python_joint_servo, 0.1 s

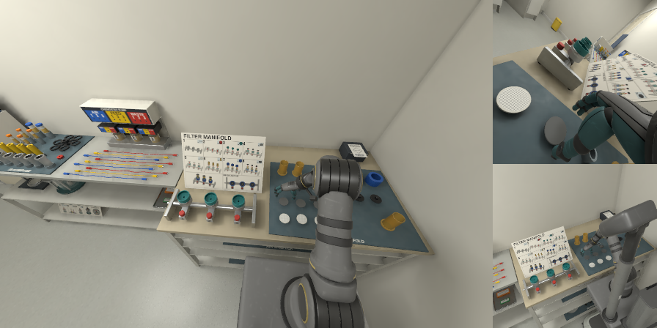R joints -2 44 -16 100 62 60 -136, 474 29 858, 1 2 -100, 14 99 2, 66, tips 13 0 105, 18 79 106, 3 79 106. Torso joints 578. Base. Camera 19 168 1550, 68 8 -73, 11 -99 0
arm.servo_j([-0.030, 0.767, -0.278, 1.739, 1.075, 1.042, -2.369])
arm.gripper.move(0.066)
arm.move_thumb(0.013, 0.000, 0.105)
arm.move_index(0.018, 0.079, 0.106)
arm.move_middle(0.003, 0.079, 0.106)
torso.move(0.578)
base.move(0.000, 0.000, 0.000)

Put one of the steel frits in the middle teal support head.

arm.servo_j([-0.016, 0.825, -0.259, 1.727, 1.096, 1.016, -2.404])
arm.gripper.move(0.057)
arm.move_thumb(0.013, 0.006, 0.105)
arm.move_index(0.018, 0.076, 0.106)
arm.move_middle(0.003, 0.076, 0.106)
